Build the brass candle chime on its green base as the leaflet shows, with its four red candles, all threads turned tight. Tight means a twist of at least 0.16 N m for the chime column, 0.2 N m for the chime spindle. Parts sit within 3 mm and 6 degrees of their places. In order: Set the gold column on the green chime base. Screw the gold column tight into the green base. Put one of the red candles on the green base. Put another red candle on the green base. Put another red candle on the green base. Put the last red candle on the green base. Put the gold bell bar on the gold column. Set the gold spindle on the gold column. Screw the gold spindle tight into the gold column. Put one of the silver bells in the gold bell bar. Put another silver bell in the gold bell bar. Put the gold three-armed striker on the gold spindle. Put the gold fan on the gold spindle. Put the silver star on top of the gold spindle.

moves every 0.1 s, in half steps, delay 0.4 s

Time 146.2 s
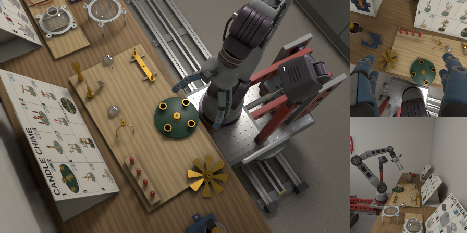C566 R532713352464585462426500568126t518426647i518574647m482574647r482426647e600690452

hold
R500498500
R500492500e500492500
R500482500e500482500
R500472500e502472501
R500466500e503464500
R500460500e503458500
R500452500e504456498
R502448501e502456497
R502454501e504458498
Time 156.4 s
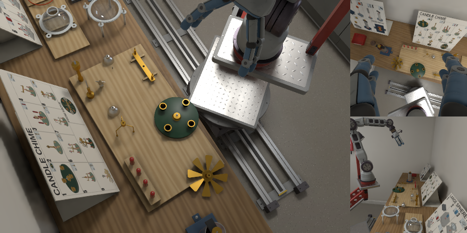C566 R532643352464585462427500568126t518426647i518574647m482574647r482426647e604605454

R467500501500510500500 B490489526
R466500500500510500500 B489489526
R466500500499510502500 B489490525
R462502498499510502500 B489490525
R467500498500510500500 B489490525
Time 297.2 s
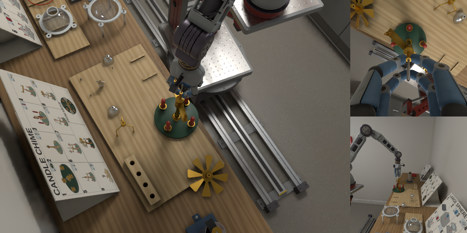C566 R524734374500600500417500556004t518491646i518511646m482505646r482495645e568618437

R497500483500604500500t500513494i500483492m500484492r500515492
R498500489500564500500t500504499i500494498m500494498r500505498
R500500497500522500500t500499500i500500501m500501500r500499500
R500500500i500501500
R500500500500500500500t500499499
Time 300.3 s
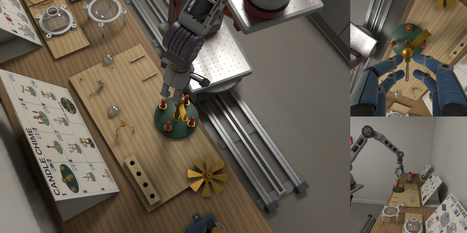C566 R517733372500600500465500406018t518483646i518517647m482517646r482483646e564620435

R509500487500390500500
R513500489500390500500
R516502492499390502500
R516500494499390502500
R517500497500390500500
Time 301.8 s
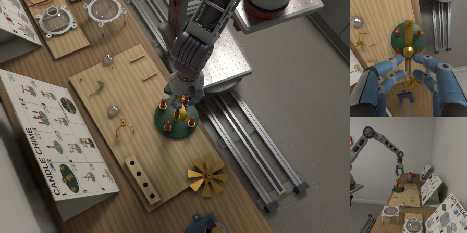C566 R523734366500600500593500536018t518483646i518517647m482517646r482483646e566621432

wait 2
R499500502t501501500i500498500m500499500r500501500
Rt501505500i500495500m500495500r500505500
hold
Rt500505500i500495500m500495500r500505500
Rt500505500i500495500m500495500r500505500
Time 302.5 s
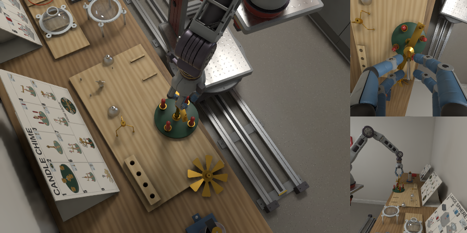C566 R524733367500600500574500567018t518483646i518517647m482517646r482483646e568620433

Rt500505500i500498500m500495500r500505500
Rt499500500i500500499m500495500r500505500
Ri500500499m500495500r500505500
Rt500505498i500492497m500496498r500504498
Rt500512496i500484494m500488494r500512494
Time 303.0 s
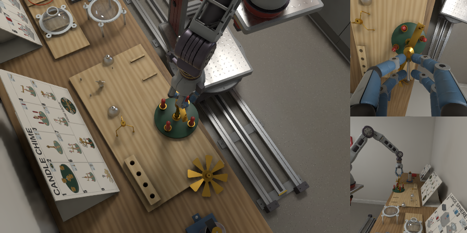C566 R524733367500600500574500567008t519488647i518512647m482511647r482489647e567620433

Rt500517492i500476489m500480488r500519488
Rt500517492i500476488m500480488r500520488
R500500500503506500500i500476488m500480489r500520489
R495500497503546500500
R489500495500588500500
R485500497500606500500
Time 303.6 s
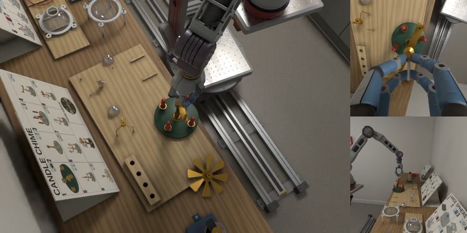C566 R524733367500600500574500567004t518490647i518511646m482506646r482495645e567620433

R484500498500610500500
R484500501500610500500
R485500504500610500500
R485500507500610500500
R487500511500610500500
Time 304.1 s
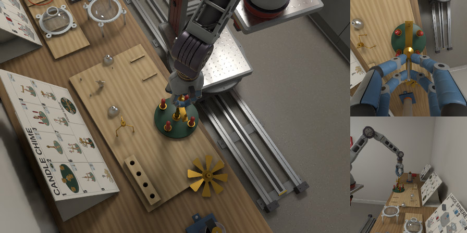C566 R522734366500600500598500520004t518491647i518511646m482505645r482495645e566621432

R491500513500610500500
R492500514500610500500
R496500517500612500500
R498500516500612500500
R501500516500610500500
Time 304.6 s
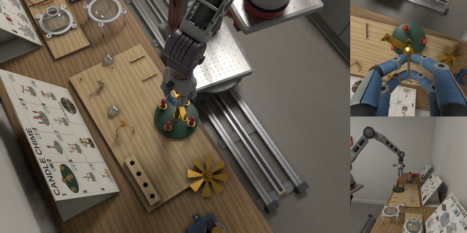C566 R518734368500600500567500426004t518491647i518511646m482505645r482495645e564622432

R505500513500610500500
R508500513500610500500
R512500511500610500500
R513500509500610500500
R515500506500610500500
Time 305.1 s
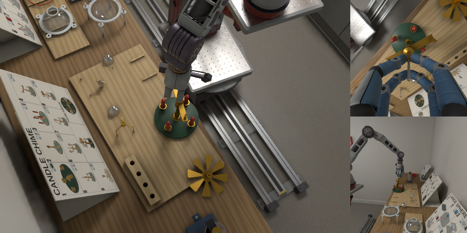C566 R517734372500600501470501404004t518491647i518511646m482505645r482495645e564620435

R516500502500610500500
R516500499500612500500
R515500496500612500500
R515500493500610500500
R513500489500610500500
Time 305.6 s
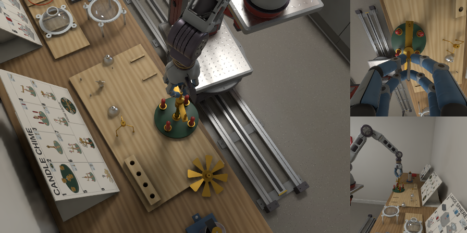C566 R520734375500600501403500476004t518491647i518511646m482505645r482495645e566618437

R511500488500610500500
R508500486500610500500
R504500483500610500500
R502500484500610500500
R499500484500604500500t500513494i500482492m500485492r500515492
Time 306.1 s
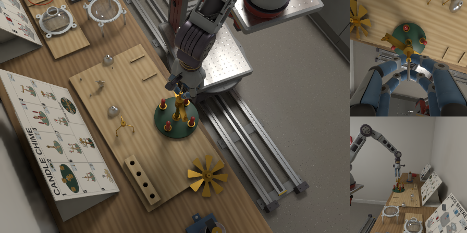C566 R524734373500600500430500572004t518491647i518511646m482505645r482495645e568618437

R499500492500566500500t500504498i500494498m500495498r500505498
R500500497t500499500i500501500m500501500r500499500
hold
Rt500499500
Ri500500499m500500499r500500499
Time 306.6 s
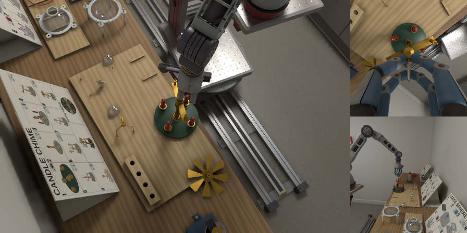C566 R525734369500600500524500597004t518491647i518511646m482505645r482495645e568619434

Rt500497500i500503500m500502500r500498500
Rt501494499i500507499m500508500r500492500
Ri500506500m500508501r500492501
Rt501497500i500503500m500507501r500493501
R500500500500494500500i500500501m500504501r500496501
R501500508500454500500
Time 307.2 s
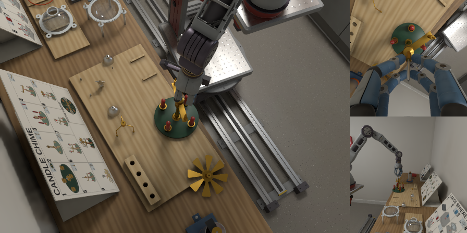C566 R525734369500600500533500594009t518488647i518513646m482508645r482492645e568619434

R502500514500412500500i500499500
R498498516500394500500m500501500
R496500517500392500500r500499500
R494500515500390500500
R491500513500390500500
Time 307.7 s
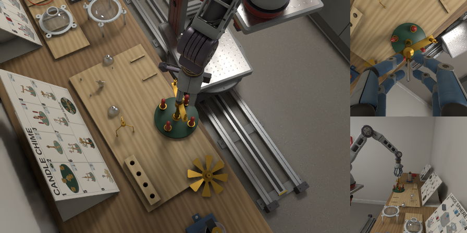C566 R526734370500600500510500599019t519483647i518518647m482516646r482484646e568619434

R486500510500390500500
R484500508500390500500
R484500506500390500500
R483500503500390500500
R484502498500390500500
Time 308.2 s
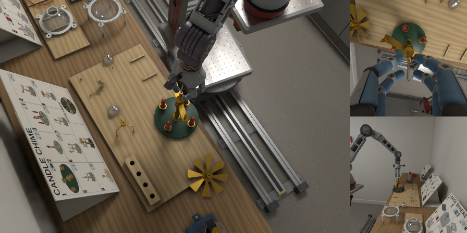C566 R524734374500600500420500561018t519483647i518517646m482517646r482483646e568618437

R485500494500390500500
R484500491500390500500
R488500489500390500500
R490500486500390500500
R493500485500390500500
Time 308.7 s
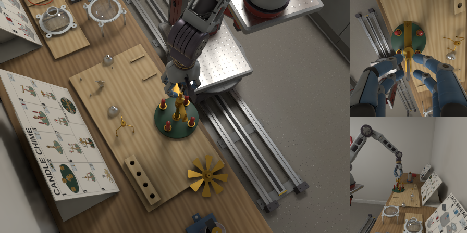C566 R520734375500600501407500462018t519483647i518517646m482517646r482483646e566619437

R496502485500390500500
R500500483500390500500
R503500482500390500500
R506500485500390500500
R509500487498390499500
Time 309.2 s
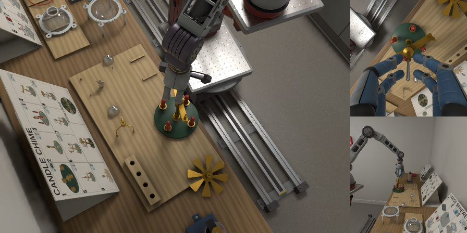C566 R517734371500600501485501401018t519483647i518517646m482517646r482483646e564621435

R513500489498390499500
R516500492500390500500
R517500493500390500500
R517500497500390500500
R514500500499396502500
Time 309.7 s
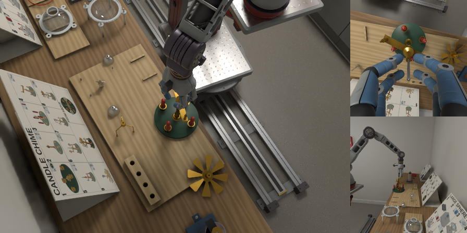C566 R518734367500600500577500436018t519483647i518517646m482517646r482483646e564622432

R509500501500436500500
R504500501500478500500
hold
hold
R505500503500454500500
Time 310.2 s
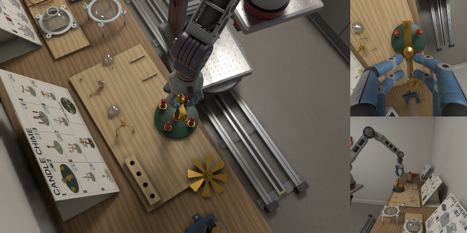C566 R522734366500600500596500528018t519483647i518517646m482517646r482483646e566621432

R510500507500416500500
R508498506500438500500
R503500502500478500500
R500500500500496500500
hold
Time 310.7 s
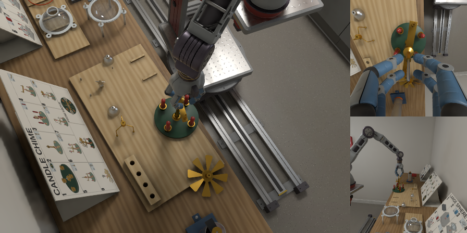C566 R523734366500600500590500544018t519483647i518517646m482517646r482483646e567621432

R500500500
hold
R501500498t500502500i500499500m500499500r500501500
Rt500506500i500495500m500495500r500505500
hold
Rt500506500i500495500m500495500r500505500
Rt500506500i500495500m500495500r500505500
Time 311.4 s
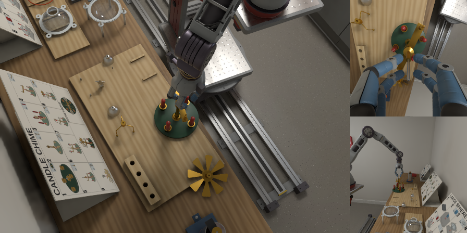C566 R524734367500600500574500567018t519483647i518517646m482517646r482483646e567620433

Rt500501500i500495500m500495500r500505500
Ri500500499m500495500r500505500
Ri500500499m500495500r500505500
Rt500505498i500495498m500497499r500503499
Rt500511496i500485495m500489495r500511495
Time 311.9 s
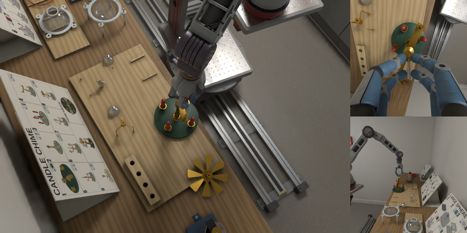C566 R524734367500600500574500567007t519489648i518512647m482511647r482489647e567620433

Rt500516493i500477490m500482490r500518490
Rt500518492i500475488m500479488r500521488
R498500499500508500500
R495500497500544500500
R489500495500584500500
R485500494500602500500t500517491
R485500497500606500500
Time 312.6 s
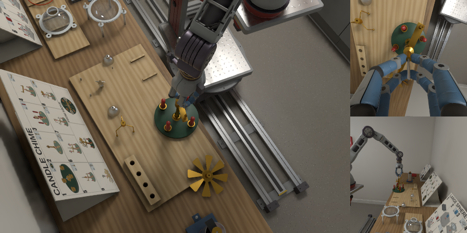C566 R524734367500600500574500567004t519490647i518511647m482505646r482495646e567620433

R484500501500606500500
R485500504500606500500
R485500507498608499500
R489500509498608499500
R490500510500606500500
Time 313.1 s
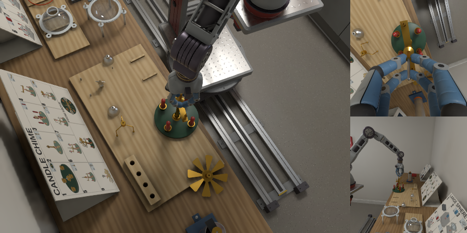C566 R521734366500600500600500502004t519491647i518510647m482505645r482495645e566622432

R494500513501606498500
R497500515500606500500
R500500514500606500500
R502500514500608500500
R505500513498608499500
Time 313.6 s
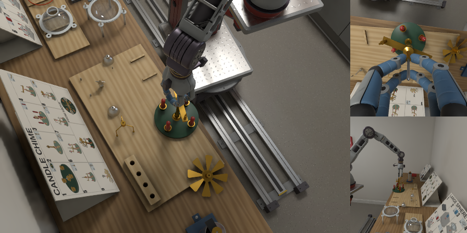C566 R517734368500600500556500417004t518490647i518510646m482505645r482495645e564622433

R508500513498606499500
R512500511500606500500
R514500508500606500500
R515500506500606500500
R515500503500608500500
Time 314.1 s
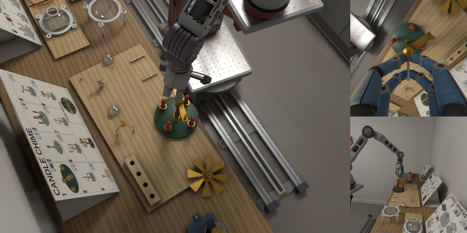C566 R517734372500600500460500408004t518490647i518510646m482505645r482495645e564620435

R516500499500600500500
R511500498498562499500
R504500498498522499500
R500500500500504500500
Rt501513494i499483492m500487493r500513493
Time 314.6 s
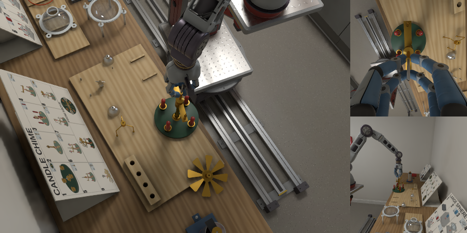C566 R521734375500600500401500484004t518490647i518510647m482505645r482495645e566618437

Rt501515493i499481491m500485492r500515492
Rt501512495i499484493m500487494r500513494
Rt500504498i500494498m500495498r500505498
Rt500499500i500499500m500501500r500499500
Ri500501500
R500500500
Rt500500499i500501500m500501500r500499500
Rt500497500i500503500m500502500r500498500
Rt500493499i500507499m500508500r500492500
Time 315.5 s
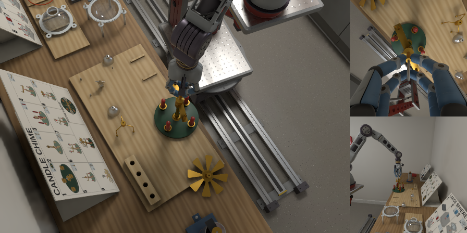C566 R522734375500600500401500511006t518489647i518511647m482507646r482493646e567618437

Ri500506499m500508500r500492500
Rt501497500i500503500
R500500500502498501500m500504500r500496500
R498502499510486500500t500498500i500503500m500506500r500494500
R497506498518474498500t500494500i500506500m500509501r500492501
R496512495527464500500t500491500i500509500m500510501r500490501
R495512494530456502500
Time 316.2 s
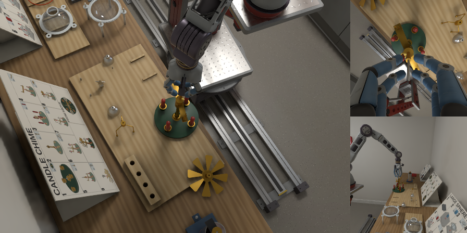C566 R522734375500600500401500511020t518482646i518518646m482515646r482485646e567618437

R496514492533452506500
R497512493535450510500m500502500
R499514492535452513500
R500514493531454515500
R500512493525460513500
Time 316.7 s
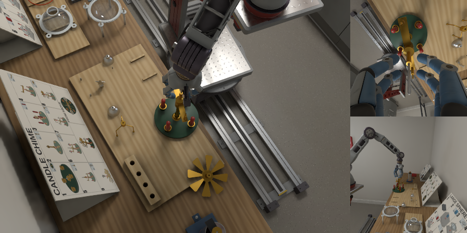C566 R521736374497598518401500485035t518474647i518525647m482525647r482475647e565623429

R501508496521468512500
R501504498511482508500
R503502500
hold
hold
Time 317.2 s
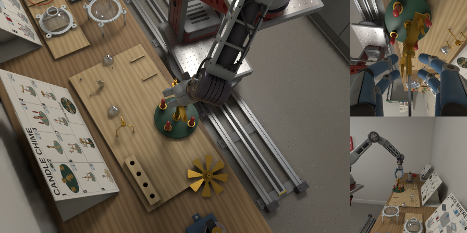C566 R519739373474588540417500445038t518473647i518527647m482527647r482474647e569630418

R497510500
R497520500500504500500
R499520502
R499514502499504502500
R499510502
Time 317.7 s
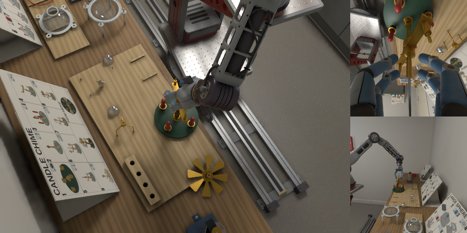C566 R519739373467585542421500438038t518473647i518527647m482527647r482474647e571631416

hold
hold
Rt500502500i500498500m500498500r500502500
Rt500505500i500494500m500494500r500506500
Rt500505500
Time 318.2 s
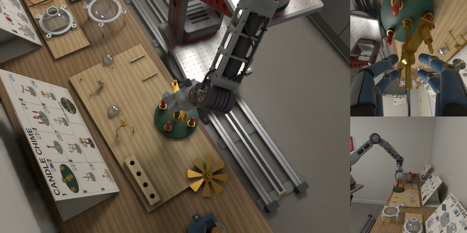C566 R519743373468585543419499441038t518473647i518527647m482527647r482474647e569633414

Rt500505500i500494500m500494500r500506500
Rt500505500i500494500m500494500r500506500
Rt500505500i500494500m500494500r500506500
Rt500505500i500497500m500494500r500506500
Rt500500499i500499500m500494500r500506500
Ri500500499m500494500r500506500
R500500500m500494500r500506500
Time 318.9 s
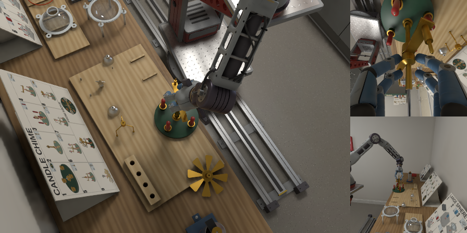C566 R519743373468585542419499441024t518480647i518520647m482520647r482481647e569633414

Ri500499499m500494500r500506500
Rt500499500m500494499r500506499
Rt500501500i500498499m500498499r500502499
Rt500513495i500479492m500482490r500518490
Rt500526488i500462480m500466477r500534477
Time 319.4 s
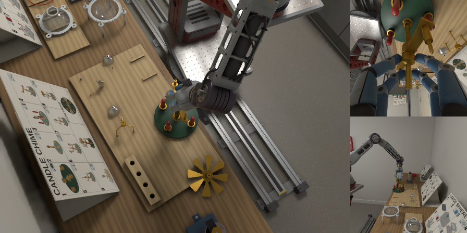C566 R519743373468585542419499441024t518480646i518520647m482511647r482489647e569633414

Rt500533481i500453468m500458465r500542465
R500500500500502500500i500455469m500459466
R503500500500514500500t500533481i500455469
R503498500500528500500t500532482
R503498500500536497500
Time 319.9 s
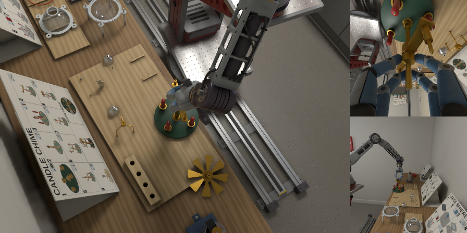C566 R519743373468585543419499441020t518482646i518518646m482505645r482495645e569633414

R502498501500536497500
R503498500500536500500
R504498498500536500500
R502498497500536500500
R502498497498536499500
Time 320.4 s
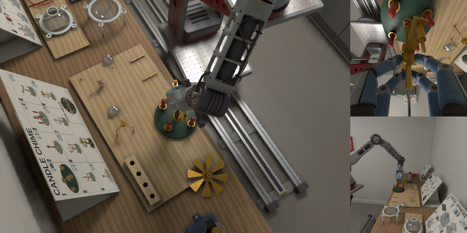C566 R519743373476585547410500455019t518483645i518517646m482505645r482496645e567636413

R501498498498536499500
R502498501500536500500
R503498500500536500500
R501498498500534500500
R500498500500522500500
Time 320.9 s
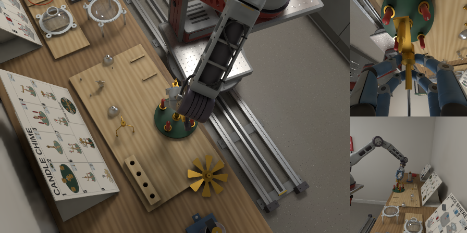C566 R520743373493585552401500487018t518483645i518517646m482505645r482496645e562640411

hold
hold
hold
Ri499456471
hold
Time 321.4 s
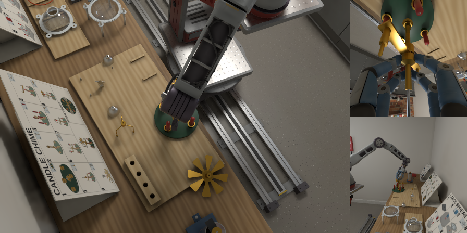C566 R521743374508585552401500515018t517482645i518516645m482505645r482496645e558643411

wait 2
Rt501517492i499475488m500476486r500523486
Rt500501500i500499500m500499500r500501500
Rt500499500i500500501m500501500r500499500
R500498500i500501500
Rt500500499m500500499r500500499
Ri500500499m500500499
Rt500496500i500504500m500504500r500496500
Rt501490500i500510500m500512501r500488501
Rt501488500i500511500m500517501r500483501
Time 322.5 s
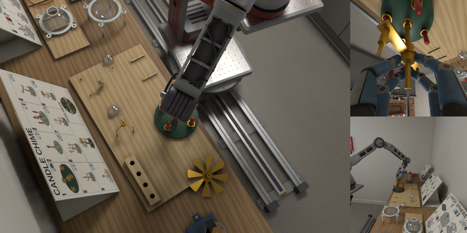C566 R521743374508585552401500516023t517480646i518519646m482507646r482493646e558643411

Rt501493501i500506500m500516501r500484501
Rt500499501i500501501
Rt500503501
hold
Rt500503500i500499500r500499500
hold
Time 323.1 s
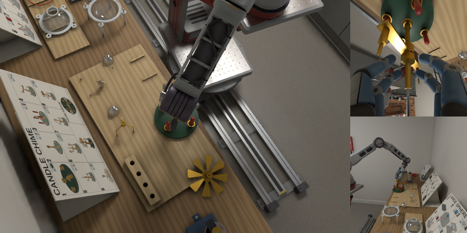C566 R521743374508585552401500516044t518468646i518529646m482524646r482477646e558643411

hold
hold
hold
R500502500
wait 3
R497472483
R496444465
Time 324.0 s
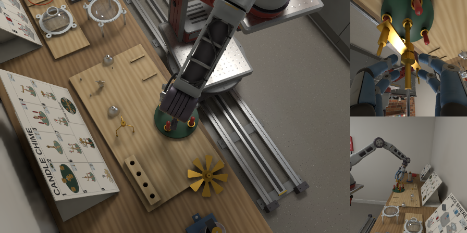C566 R521743374508585552401500516039t518472647i518527647m482527646r482473646e558643411

R492430455
R483432451493500503500t500502500i500498500m500499500r500501500
R460458449473498508500t500505500i500495500m500495500r500505500
R436492452451496514500t500505500i500495500
R413522453434496520500t500505500i500495500m500495500r500505500
R402536455427496527500t500504499i500494499m500495499r500505499
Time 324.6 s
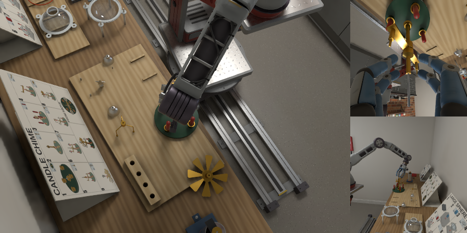C566 R520733367508585552401499516039t518472647i518527647m482527646r482473646e558644410

R398544474428500532500t500511496i500484494m500485495r500515495
R402546496433502536500t501500500i500500499m500500501r500500501
R405546526441506539500t500498501i500503501m500503501r500497501
R410548554447512541500
R416550573451514541500
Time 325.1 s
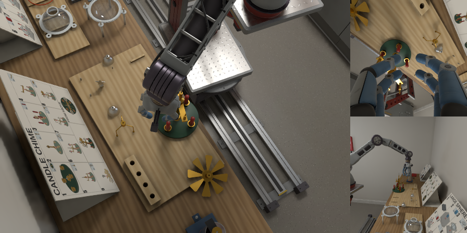C566 R502733353494599509401493515026t518479646i518521647m482521646r482479646e555637419

R426552583458516539500
R442546574464512531500
R463538552467504511500
R481532530471498496500
R487528522471496492500
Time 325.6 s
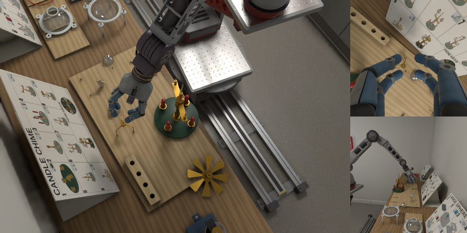C566 R476746359460583461409471531024t518480646i518520646m482520646r482480646e549630432

R488532516470492486500
R491538509469488478500
R497538505471488475500
R502530504481490479500
R500516503489492487500
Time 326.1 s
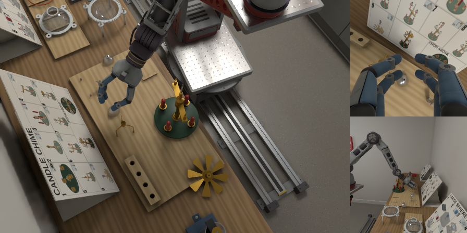C566 R466755371452565441413475543024t518480646i518520646m482521646r482479646e537636438

hold
hold
hold
hold
R500520503
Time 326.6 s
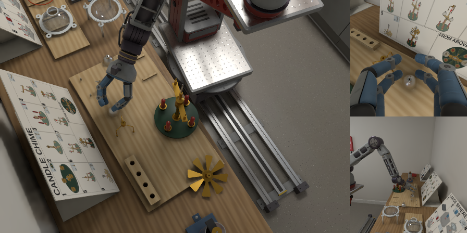C566 R465763372469558425408500538024t518480646i518520646m482521646r482479646e526645442

R501538506499500502500
R501542506
R500532503
R500518500
hold
